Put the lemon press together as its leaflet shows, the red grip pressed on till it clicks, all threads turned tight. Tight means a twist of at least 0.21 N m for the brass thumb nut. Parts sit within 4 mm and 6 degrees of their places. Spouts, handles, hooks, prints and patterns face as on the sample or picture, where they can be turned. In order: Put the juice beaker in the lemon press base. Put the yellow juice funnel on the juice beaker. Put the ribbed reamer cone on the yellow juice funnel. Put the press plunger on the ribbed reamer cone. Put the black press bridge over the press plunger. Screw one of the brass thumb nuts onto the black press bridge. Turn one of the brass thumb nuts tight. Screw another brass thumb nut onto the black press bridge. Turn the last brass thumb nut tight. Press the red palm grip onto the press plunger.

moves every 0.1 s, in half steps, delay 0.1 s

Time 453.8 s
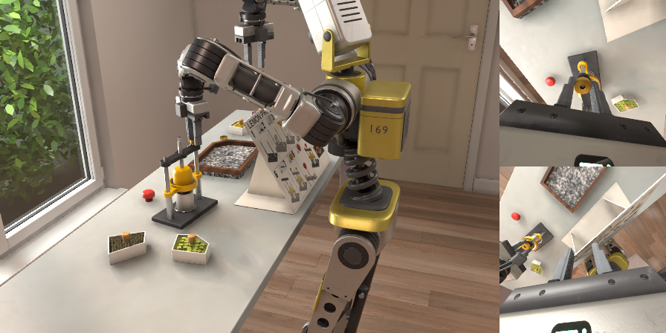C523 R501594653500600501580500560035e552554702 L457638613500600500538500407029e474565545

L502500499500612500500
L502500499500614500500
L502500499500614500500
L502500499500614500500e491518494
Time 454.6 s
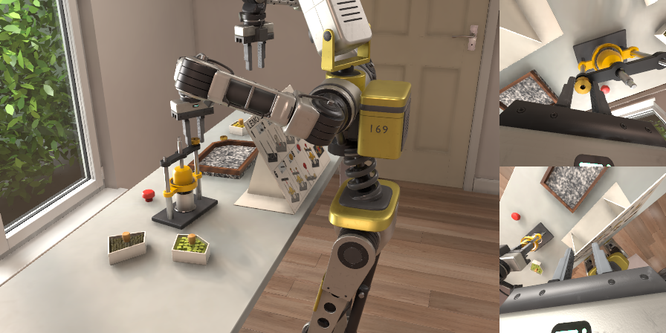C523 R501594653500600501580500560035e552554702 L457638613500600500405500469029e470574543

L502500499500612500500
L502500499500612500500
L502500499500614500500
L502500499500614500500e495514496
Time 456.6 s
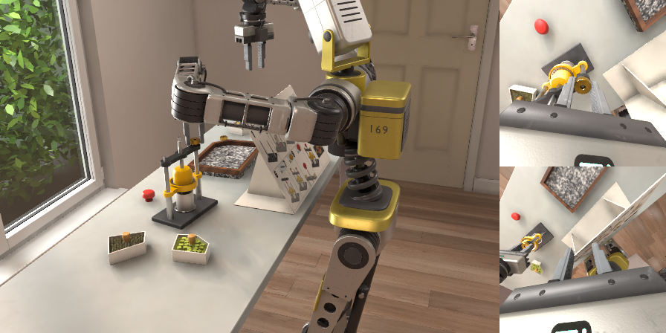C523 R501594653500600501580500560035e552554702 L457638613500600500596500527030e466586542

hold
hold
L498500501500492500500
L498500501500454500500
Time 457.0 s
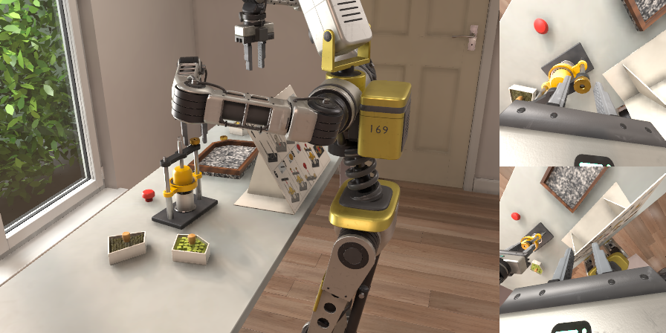C523 R501594653500600501580500560035e552554702 L457638613500600500595500533043e466586542

L500500500500414500500e503486498
L500500500500392500500
L500500500500388500500
L500500500500388500500
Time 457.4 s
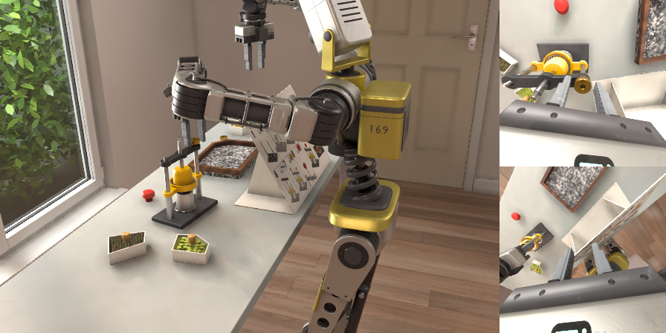C523 R501594653500600501580500560035e552554702 L457638613500600500554500584043e467584542

L500500500500388500500e504484500
L500500500500388500500
L500500500500388500500
L500500500502388499500
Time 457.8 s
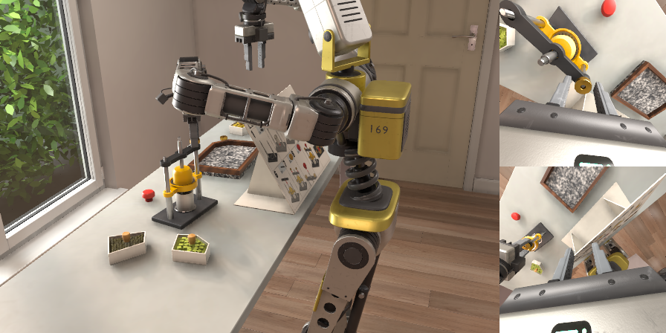C523 R501594653500600501580500560035e552554702 L457638613500600500475500597043e467581542

L500500500502388499500e506480498
L500500500500388500500
L501498502498388501500
L500500500500388500500
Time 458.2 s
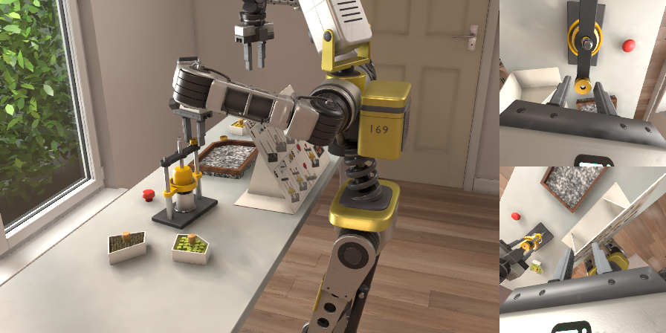C523 R501594653500600501580500560035e552554702 L457638613500600500412500547043e468577542

L500500500500388500500
L500500500500388500500
L500500500500388500500e508478502
L500500500500388500500
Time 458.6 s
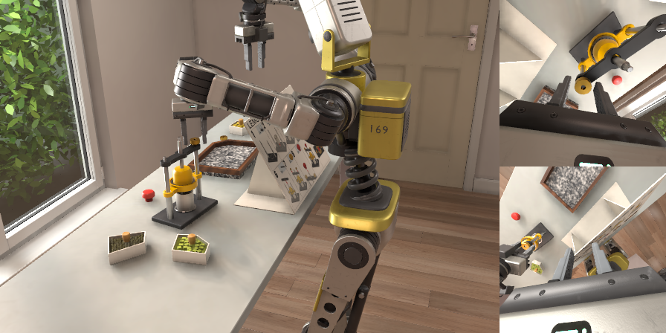C523 R501594653500600501580500560035e552554702 L457638613500600500405500467043e470574543

L500500500500388500500
L500500500500388500500
L500500500500388500500e510476505
L500500500500388500500
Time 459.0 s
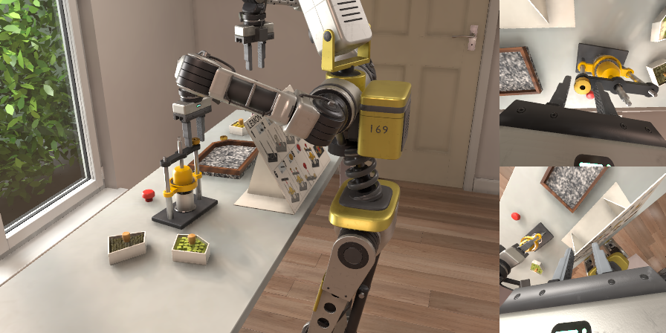C523 R501594653500600501580500560035e552554702 L457638613500600500460500409043e471570544

L500498500500388500500
L500500500500388500500
L500500500500388500500e514474510
L500500500500388500500
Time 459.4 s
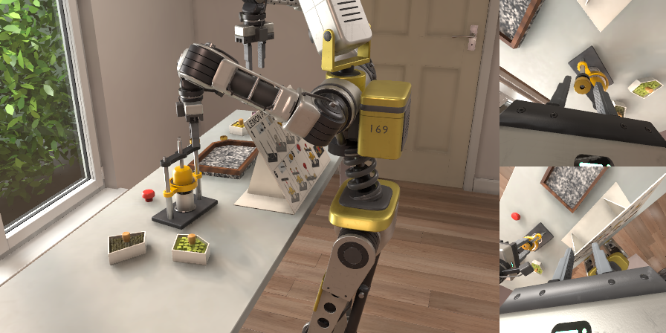C523 R501594653500600501580500560035e552554702 L457638613500600500540500408043e474565545

L500498500500388500500
L500500500500388500500
L500500500500396500500
L502500499500434500500
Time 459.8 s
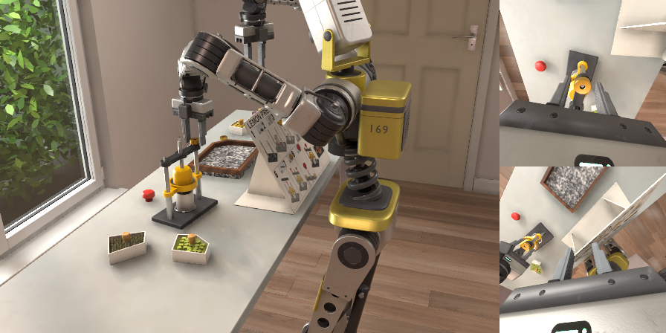C523 R501594653500600501580500560035e552554702 L457638613500600500594500465043e477560548

hold
L500500500500496500500
hold
hold
L500500500500502500460
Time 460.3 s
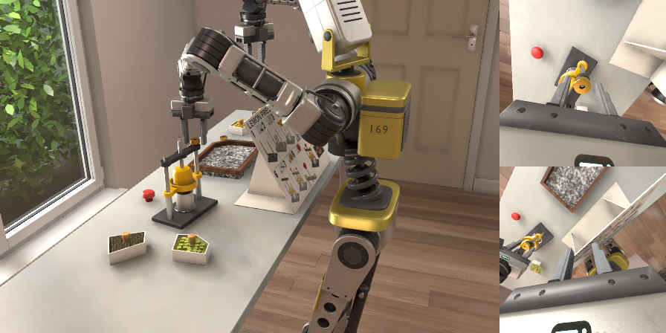C523 R501594653500600501580500560035e552554702 L457638613500600500597500475043e477559548

L500500500500500500460
L500500500500500500460
L502500499499500498490
L502500499499508498490
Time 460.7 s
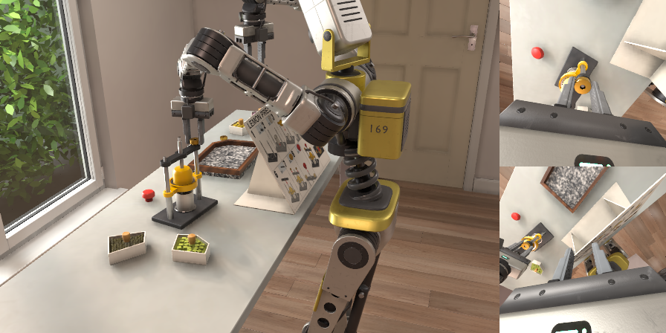C523 R501594653500600501580500560035e552554702 L457638613500600500597500475029e477559548

L502500499500546500490
L502500499500586500500
L502500499500606500500e488520489
L502500499500610500500
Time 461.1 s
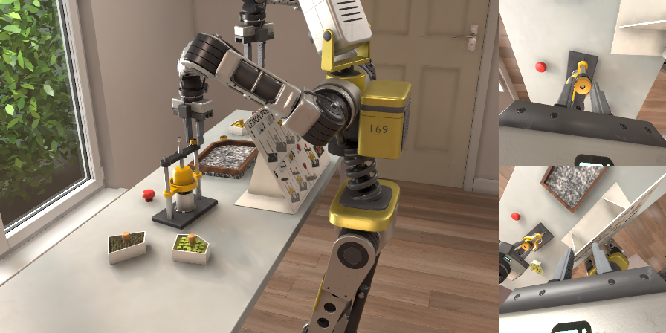C523 R501594653500600501580500560035e552554702 L457638613500600500572500431029e475562546

L502500499500610500500
L502500499500610500500
L502500499500610500500
L502500499500610500500
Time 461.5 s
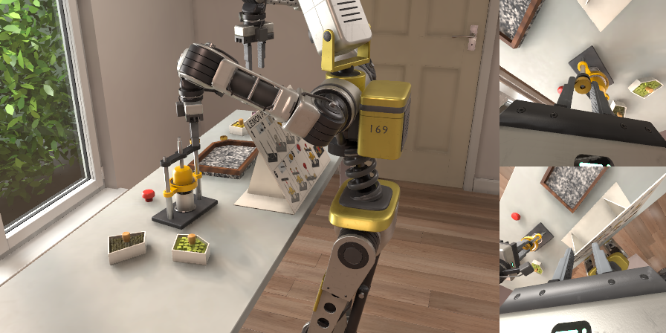C523 R501594653500600501580500560035e552554702 L457638613500600500500500400029e472568544

L502500499500610500500e491518494
L502500499500610500500
L502500499500610500500
L502500499500610500500
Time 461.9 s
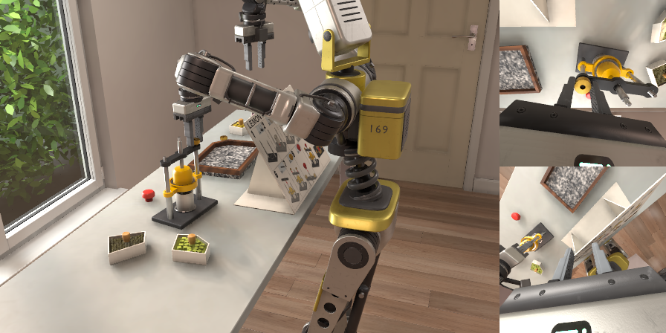C523 R501594653500600501580500560035e552554702 L457638613500600500428500431029e470572543

L502500499500610500500
L502500499500610500500e495514496
L502500499500610500500
L502500499500610500500
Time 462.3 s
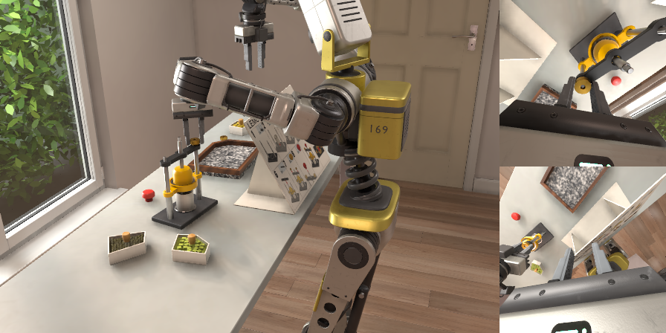C523 R501594653500600501580500560035e552554702 L457638613500600500400500504029e469576542

L502500499500610500500
L502500499500610500500e496512498
L502500499500610500500
L502500499501610502500
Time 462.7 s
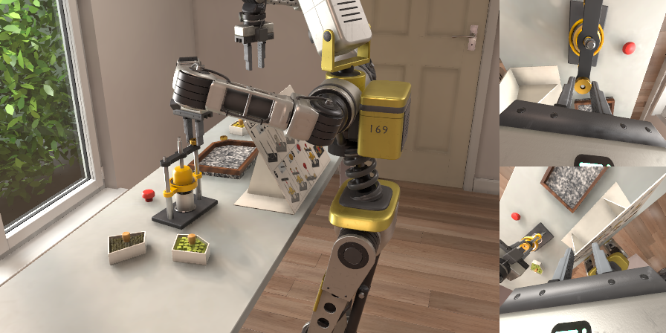C523 R501594653500600501580500560035e552554702 L457638613500600500434500575029e468579542

L502500499501610502500
L502500499500606500500
L502500499500592500500e499504498
L502500499500578500500
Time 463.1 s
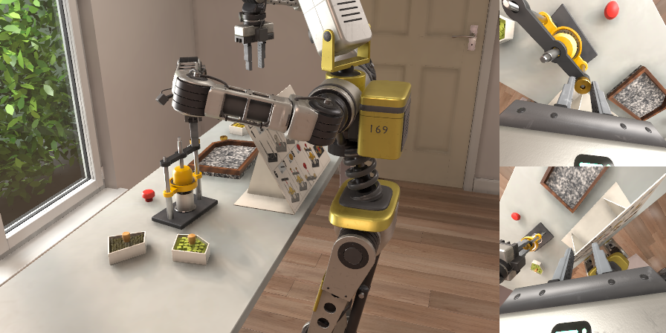C523 R501594653500600501580500560035e552554702 L457638613500600500502500600029e467582541

L502500499500572500500
L500500500500566500500
L500500500500542500500
hold
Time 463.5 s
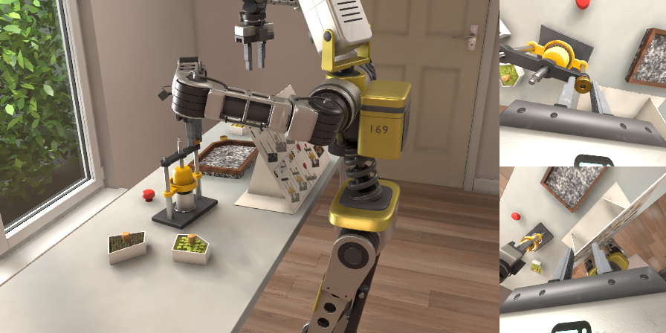C523 R501594653500600501580500560035e552554702 L457638613500600500544500590029e467583541

hold
hold
L500500500500502500514
hold
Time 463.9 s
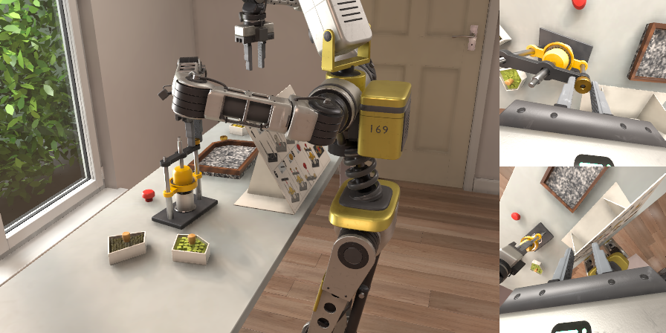C523 R501594653500600501580500560035e552554702 L457638613500600500545500590043e467583541

hold
hold
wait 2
R492518522501500502522 L500476500
R484538546504498502500 L498448497
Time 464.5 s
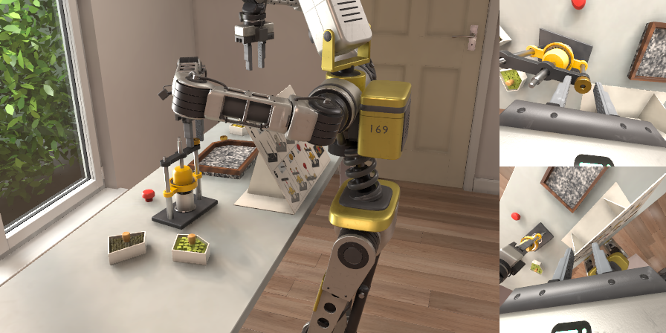C523 R501595654499600501580500560038e552555703 L457637613500600500545500589043e467583541

R479556566504498502500 L490428488
R475562576505496504500 L480424477
R470566579506496506500 L477438472
R471566581506496506500e515538531 L480458477
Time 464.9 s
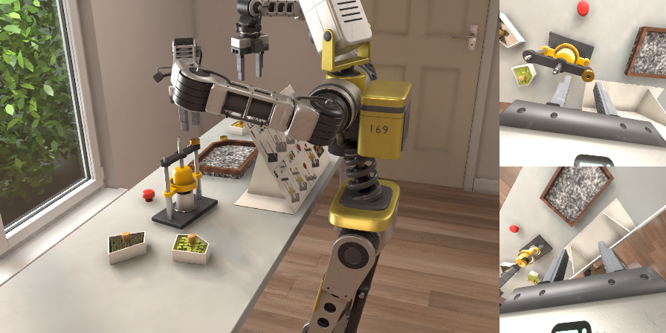C523 R495608669497600505579500562057e554563710 L454622609500600500545500589043e469577539

R471568581505498504500e515536526 L489480486
R473566580505498504500e512536523
R473566580506496506500
R471566581506496506500
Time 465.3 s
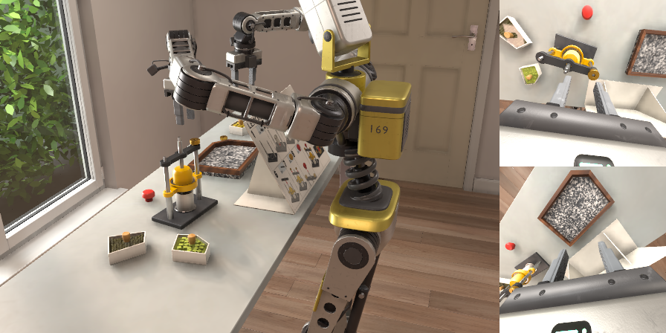C523 R490623687493599508577500564057e557571716 L452619607500600500545500589043e469577538

R471566581506498506500
R472566578506498506500
R472566578506496506500
R471566581506496506500
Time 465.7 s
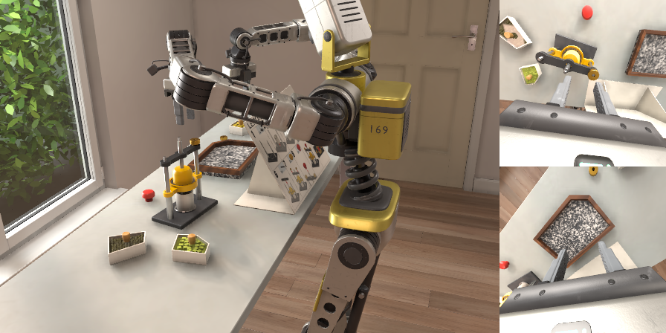C523 R483639706489599512575500566057e558580719 L452619607500600500545500589043e469577538

R471566581506498506500
R473566580506498506500e491524504
R472566578506496506500
R470566579506496506500
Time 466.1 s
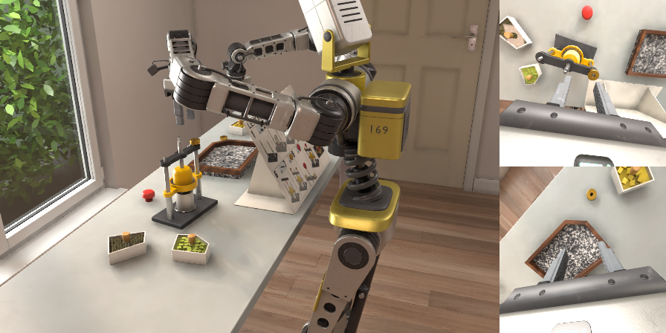C523 R478651721486598516574500567057e556586720 L452619607500600500545500589043e469577538

R470566579506496506500
R470566579506498506500
R471564576506498506500
R471562573506496506500
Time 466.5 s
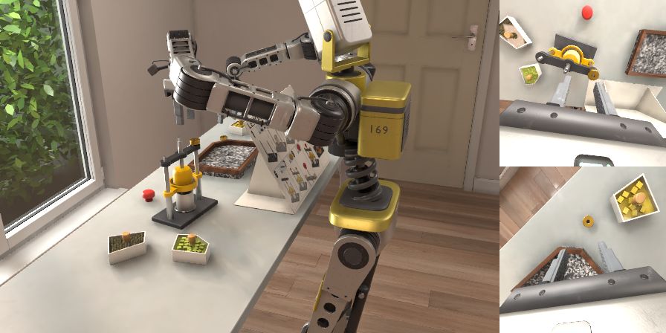C523 R472666738482597519573499569057e550593719 L452619607500600500545500589043e469577538

R475550561
R482536545502498503500
R488518522
hold
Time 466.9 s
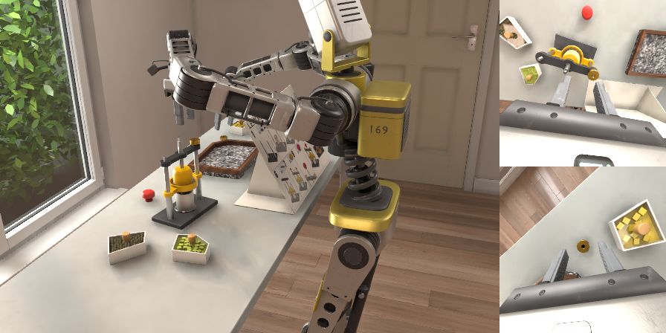C523 R468674748480596521571500570057e545600718 L452619607500600500545500589043e469577538

hold
hold
R501526497
R501552494501500502500
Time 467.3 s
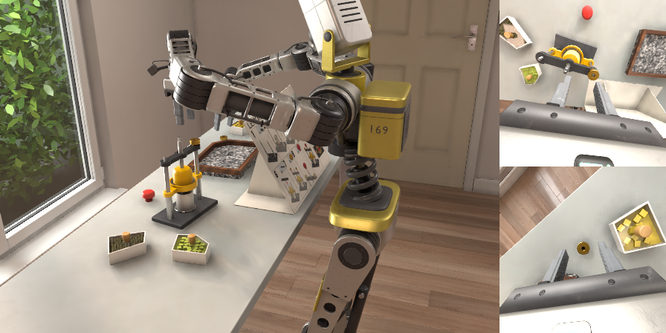C523 R468676748480596521571500570057e545600717 L452619607500600500545500589043e469577538

R501558494
R501544497
R499524498
hold
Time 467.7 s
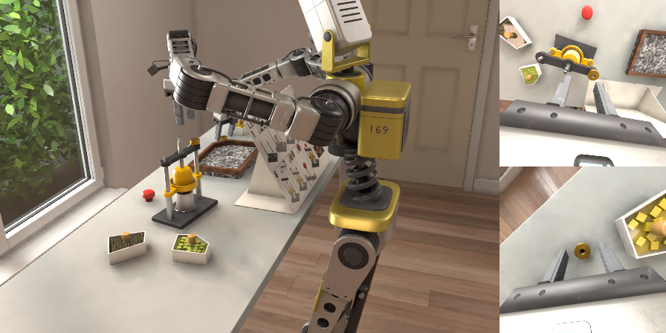C523 R468685747479595521571500570057e543605717 L452619607500600500545500589043e469577538

hold
R500500500500500500462
hold
hold
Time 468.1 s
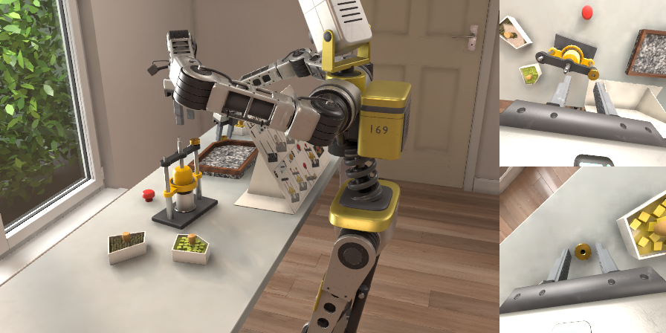C523 R468685747479595521571500570029e543605717 L452619607500600500545500589043e469577538

hold
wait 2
R503470498 L500480500
R507438493e521460510 L500462500e502492503
R516412487e534446516 L502456499e509474506
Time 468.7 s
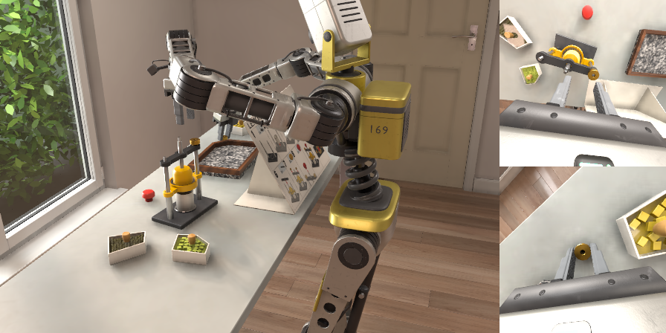C523 R468681747479595521571500570029e546601718 L452617607500600500545500589043e469576539

R526406478e547446517 L502466499
R531402475e553448516 L500478500
R532402472
R534402471
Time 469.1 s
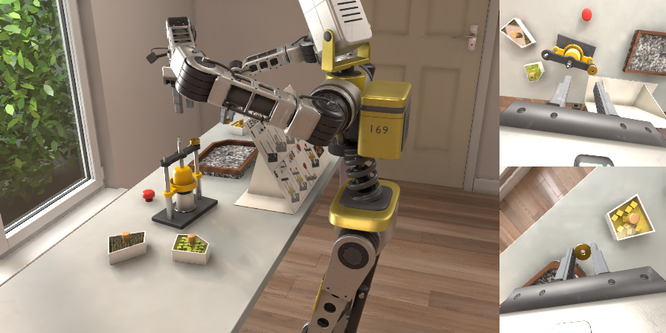C523 R474661742479595522571500570029e556590721 L452611607500600500545500589043e471572539

R534402471
R534402471
R531406470
R527424475
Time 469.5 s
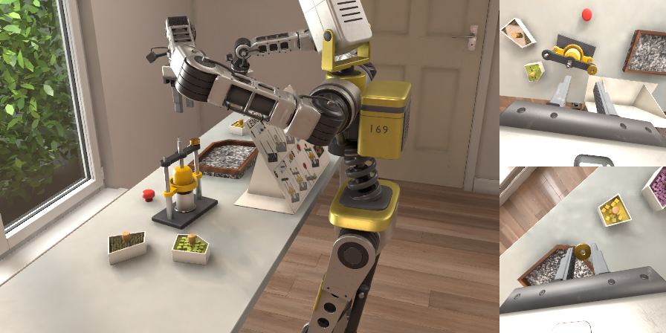C523 R481641736479595522571500570029e565584722 L452611607500600500545500589043e471572539

R520444483
R511470491
hold
hold
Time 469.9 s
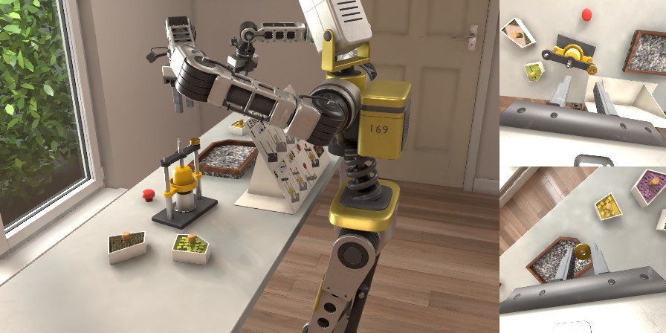C523 R484631733479595521571500570029e568583722 L452611607500600500545500589043e471572539

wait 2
B499500501
B492500509
B480500524
B466499542
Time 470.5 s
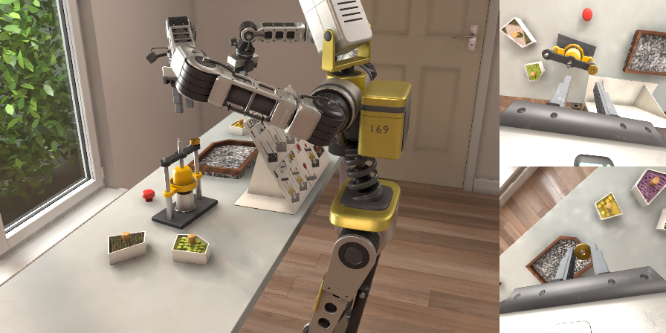C523 R483631731479596521570500571029e567583721 L453611605500600500543500590043e476572535

R501494494 L506498494 B454498556
L504498495 B446497564
B444496568
B445496566
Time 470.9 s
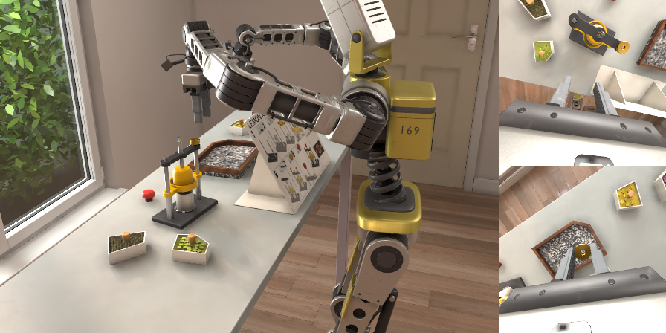C523 R481631708476595517557500582029e565582712 L473611579500600500528500596043e509572513

B451497560
B461498548
R498502501 B474499533
L495502503 B488500516
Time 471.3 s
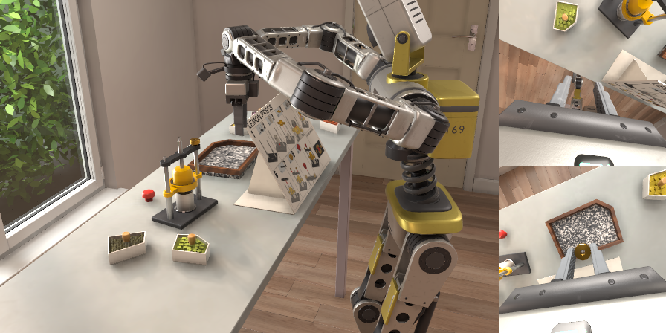C523 R483630686473595513543500590029e564582705 L496610557500600501512499599043e538572500

R498504504 B499500509
L495502503 B506500515
B511500529
B514501542
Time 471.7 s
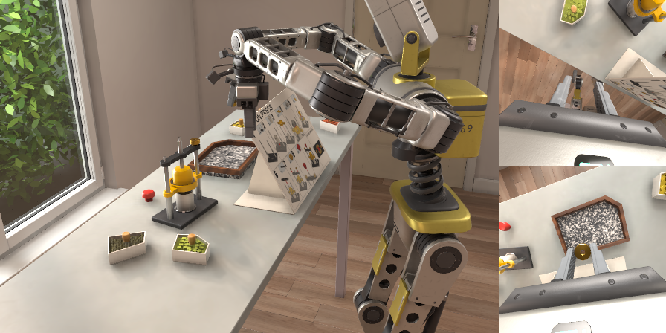C523 R478631681472595511539500592029e557583703 L498611553500600500507500600043e541572496

L500502496 B517501554
R498500497 B520501563
L501500497 B522501571
B524502575
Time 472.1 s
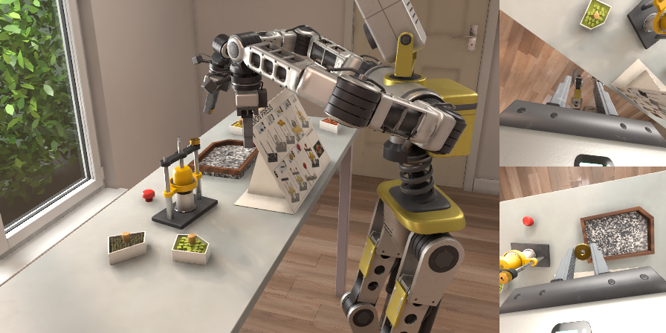C523 R457631657471595507523500597029e529582690 L497611533500600500490500600043e551572484

B524502577
B524502576
B523502573
B521501567
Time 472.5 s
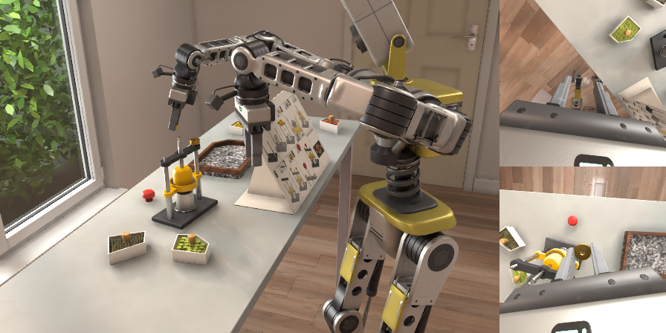C523 R435631618470595500500500600029e497582667 L502611507500600500468500595043e565572471

B519501558
B516501548
B512500537
R501498502 B507500524
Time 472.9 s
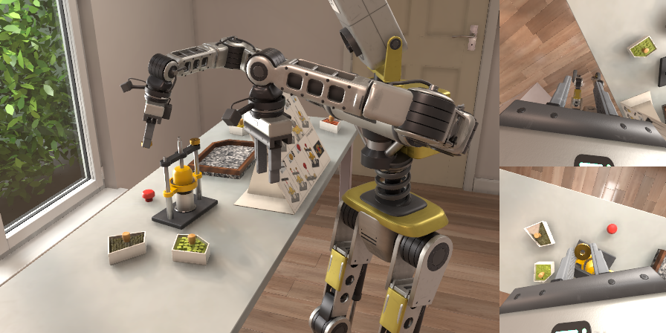C523 R424631588471595495484500599029e480582648 L509611489500600500453500588043e576572465

R500498504 L500498504 B503500511
R502498506 L499498506
hold
hold
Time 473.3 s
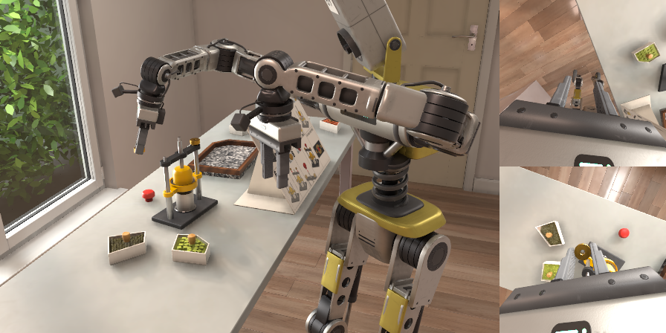C523 R423631583471595494481500598029e478583647 L510611487500600500450500587043e577572465

hold
R522494500500494500500
R545490504500488500500
R564488506500486500500
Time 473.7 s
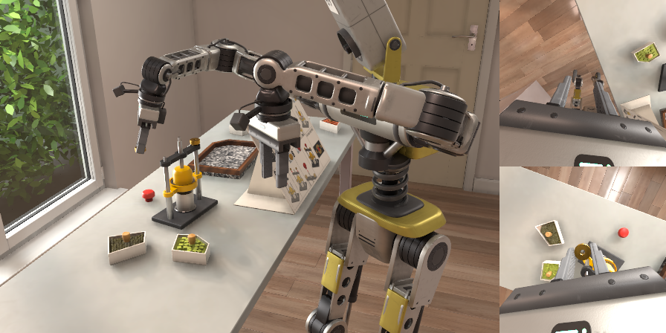C523 R426630583471595493478500598029e479583649 L510611487500600500450500587043e577572465

R571492507500484500500
R554506503500486500500
R530520502501490497500
R510518501
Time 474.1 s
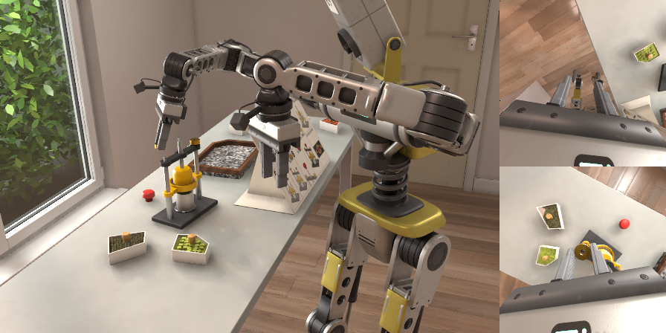C523 R438630584471595490468500595029e482586655 L510611487500600500450500587043e577572465

R503508501
hold
hold
R500506500
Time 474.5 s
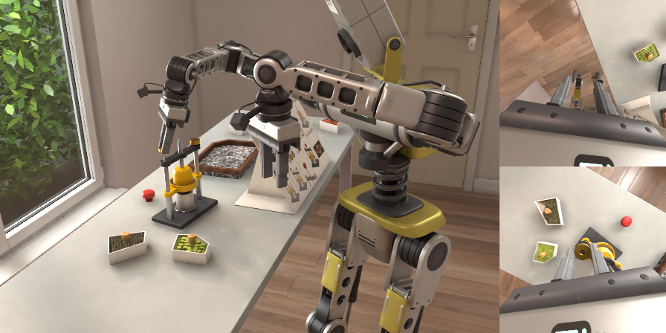C523 R439632584472596490467500594029e482586656 L510611487500600500450500587043e577572465

R500514500499500503500
R500518500
R500516500
R500516500
